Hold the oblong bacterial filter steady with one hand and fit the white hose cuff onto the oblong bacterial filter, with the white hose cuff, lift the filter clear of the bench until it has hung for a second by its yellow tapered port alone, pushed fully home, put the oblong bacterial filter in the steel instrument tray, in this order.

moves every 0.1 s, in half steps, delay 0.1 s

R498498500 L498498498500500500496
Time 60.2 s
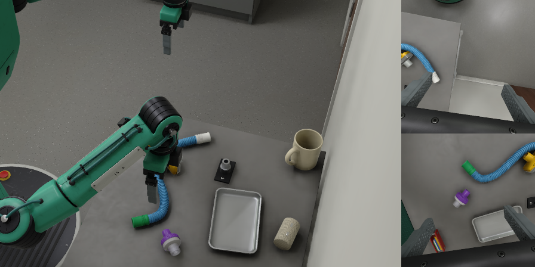C549 R486807481500600500528500596110e411789439 L491798598500600499529501596110e459782676

L498504492499498496500e502496498
L502514483500492492491e502488498
R496498499 L505528470501486485500e503478497
L509540457499482480491e504476491
L511544450499480476500e512488479
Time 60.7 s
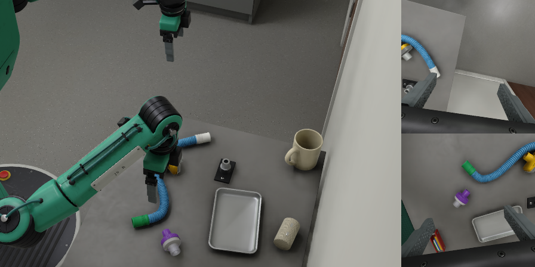C549 R486807481500600500528500596110e411789439 L493803593508600500521498598088e459779676

L513544448500478473491e518500471
L511546450500478473500
L511546450499480476491
L509546451499480476500
L509546451499478476493
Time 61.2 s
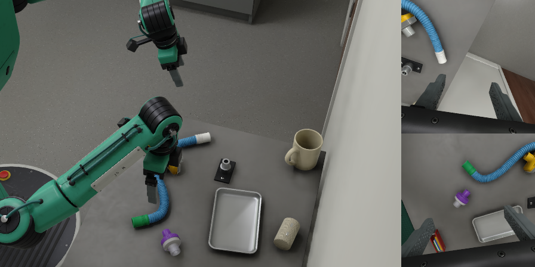C549 R486807481500600500528500596110e411789439 L497817578533594505498496600070e464781665

L509548449500478473500
L511552450501480475500
L511562450499480478500
L510572453499482480500
L506564462500488484500
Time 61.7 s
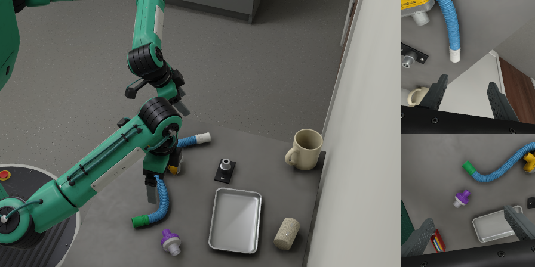C549 R486807481500600500528500596110e411789439 L501834564551585514477498597063e469789649

L502550473499492488497
L500532484498496492500
hold
hold
L498498500500500500500
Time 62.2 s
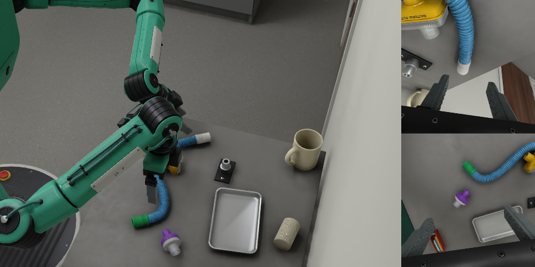C549 R486806481500600500528500596110e411789439 L502842560555582516473500596060e470794644

L498498500
hold
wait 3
L496496501
hold
hold
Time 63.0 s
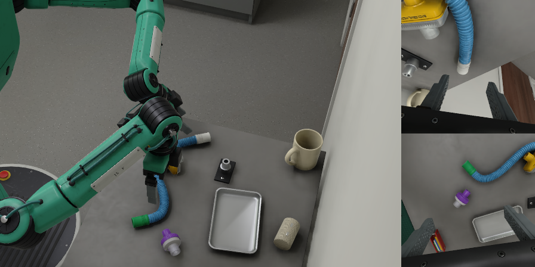C549 R486807481500600500528500596110e411789439 L501842559555582516473500596060e470794644

L502502502
L518528498
L536554496
L543564500
L538558506500500500486
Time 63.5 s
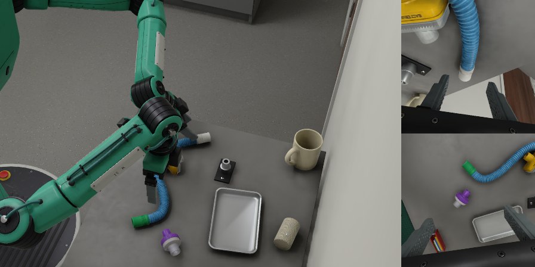C549 R486807480500600500528500596110e411789439 L508852559555582516473500596060e470797643

L530548507
L522534505
L511516504
L502504502
hold
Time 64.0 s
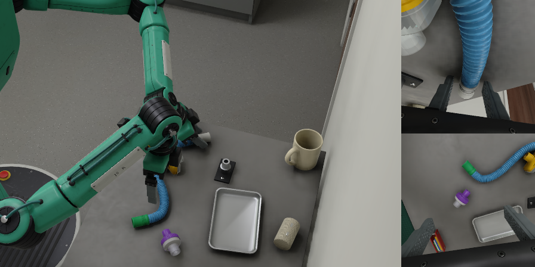C549 R486807481500600500528500596110e411789439 L514860560555582516473500596046e469800642

L496498501500502500460
L498498500500500500460
L498498502500500500467
hold
hold
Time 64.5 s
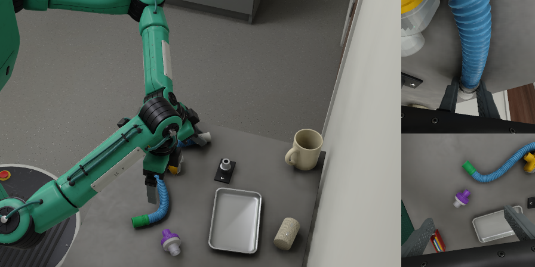C549 R486807480500600500528500596110e411789439 L514860560555582516473500596027e469801643

hold
R500504518500492502500e508488506 L485484499500502500500
R504512536499484504494e516480515 L467474499500504500500
R507520556497476507500e527470527 L451476501500510498500
R508526572498470509491e530466534 L441486501500514500500
R510528578498466511500e534460541 L434494501500516500500
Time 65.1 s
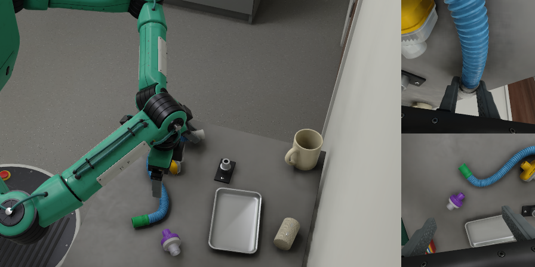C549 R487810490496600499514502599099e416783443 L506856560557582512479500598027e468799646

R509530576498466511496e537462547 L436502498500516500500
R511530575500466510500e537458555 L436502498500518500500e497502505
R510528578500466510496e537456561 L436502498500518502500e494510512
R509528576498466511500e538476569 L436502498498518502500
R509530576498466511497e537502574 L438502498498516500500
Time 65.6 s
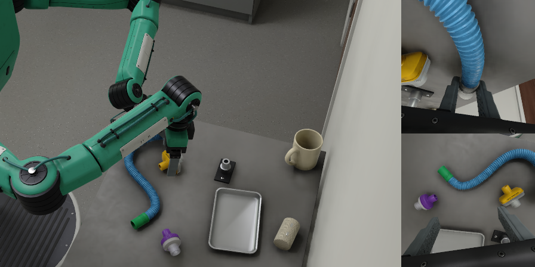C549 R490818509487599495484503599091e423773455 L490856560557582504493500600027e468800649

R511538575500466510500 L451502499500512500500
R511546577500466508500 L463500498502510500500
R511558573497470507500 L481500498
R507566566499476506500 L494498499500502500500
R506560552499482504500 L498498498
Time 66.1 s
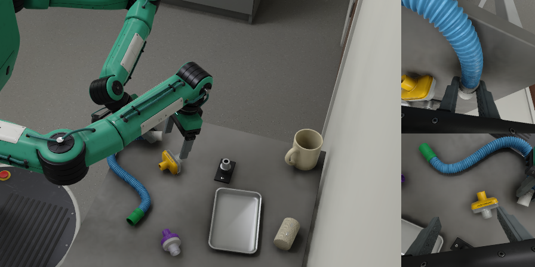C549 R493831530480597488454501589088e433778476 L479857559558582498504500600027e467802650

R504544534498488502500 L498498498
R500522516500494502500
hold
hold
hold
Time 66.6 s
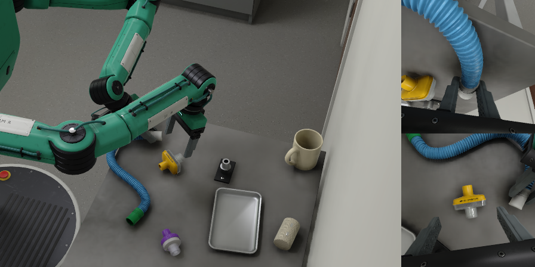C549 R495841538478596486445500583088e435783486 L479857559557582497504500600027e467802650

hold
R496496499
L497498497
hold
L498498498
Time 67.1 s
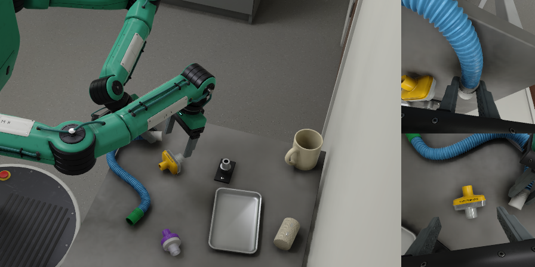C549 R494841538478596486445500583088e435783486 L479857559557582498504500600027e467802650

hold
hold
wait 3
R488530494e499514496
R480562492500502498500e494528485
R477572491
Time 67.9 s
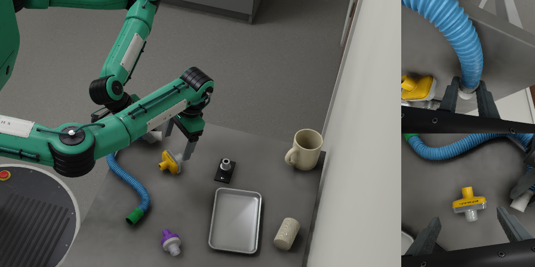C549 R493846538478596486445500584088e435784485 L479857559557582497504500600027e467802650

R482564492500500500497
R486552493
R488538494
R491518496
hold
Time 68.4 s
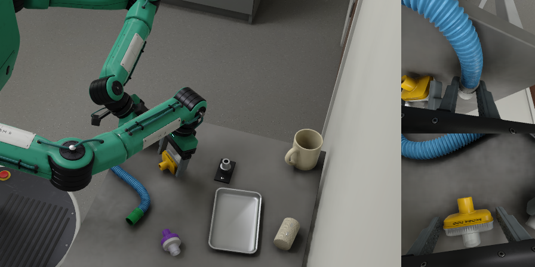C549 R489860536478597486445500584085e433793481 L479857559557582498504500600027e467802650

R498498498
R498498498500500500460
R498498500500500500460
R498498500500500500460
R498498498500500500460
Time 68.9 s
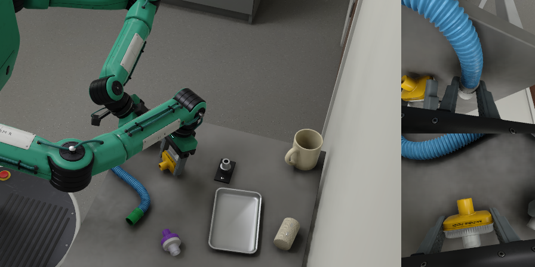C549 R489861536478596486445500584066e433793481 L479857559557582498504500600027e467802650

R498498498500500500490
R498498498502500500490
R498498498502500500490
hold
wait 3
R503484505500508498500
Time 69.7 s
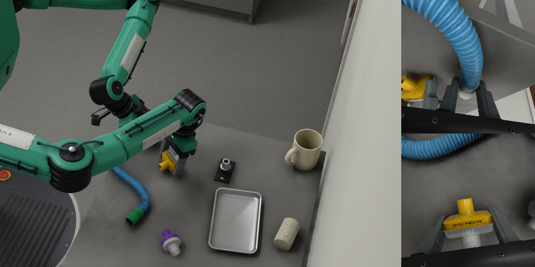C549 R489861536478597486446499584065e433794481 L479857559557582498504500600027e467802650

R510472510500516498500
R514472517500522500500
R516482523500528500500
R514490526500532500500e508496537
R512496526500532500500 L500498498
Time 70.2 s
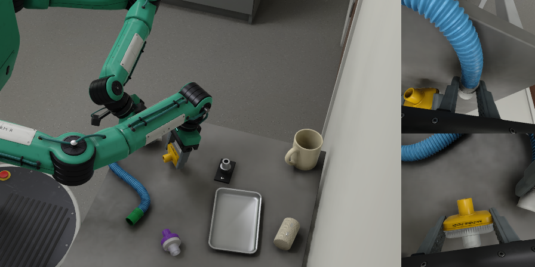C549 R493856540476597490460500592065e434792486 L479857559557582498504500600027e467802650

R510498526500532500500 L500498490500502500500
R510500526500534498500 L502500483500504500500
R510498526500532498500 L503500479500504500500
R510500524500530500500 L503498479500504500500
R506512525502528500500 L506498480
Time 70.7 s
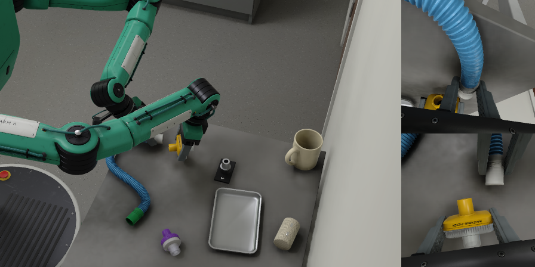C549 R497856547474597497490500600065e435793494 L480857556557582496506500600027e467802648

R501524524502524498500 L507500486500502500500
R497522515500514498500 L510500490
R497512505500504500500 L511500495
R498504498 L506498499
hold
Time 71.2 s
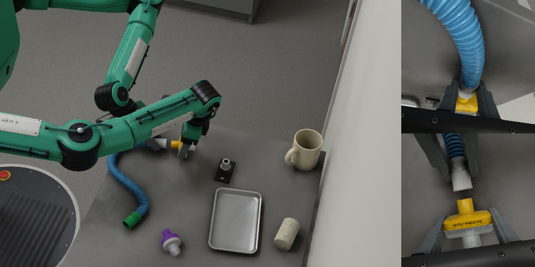C549 R498860552474597502508500600065e435796499 L483858553557582496508500600027e468801646

hold
hold
L503500497500502500500
L509500496
L511498495
L510498498
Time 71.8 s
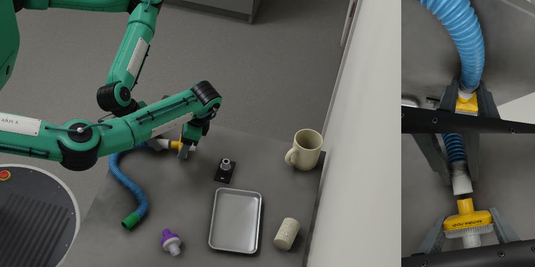C549 R498860552474597502508500600065e435796499 L484858553557582495509500600027e468801646

L510498498
L512498497
L516498496
L518498498
L520498498
